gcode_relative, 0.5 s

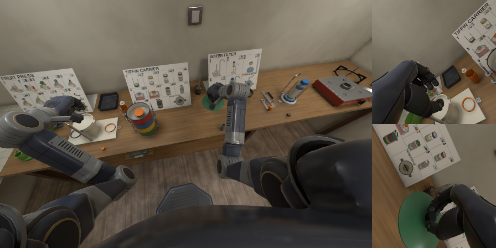R 563 -274 214, 22 -23 -95, 91 40 11, 15, tips 14 31 124, 24 61 125, 6 61 125, -10 43 56, -22 42 51. L 502 351 331, 33 10 -94, -94 1 -33, 27, tips 15 -25 124, 21 -68 125, 4 -68 126, -12 -68 122, -27 -71 109. Base. Camera 102 -14 743, 52 -11 -84, -21 -98 0

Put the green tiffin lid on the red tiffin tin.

T1 G91 G1 X6.4 Y106.6 Z49.4 A0.1 B-0.2 C8.8 S0.9
T2 G91 G1 X0.0 Y0.3 Z-0.1 A0.0 B0.0 C0.0 S27.3
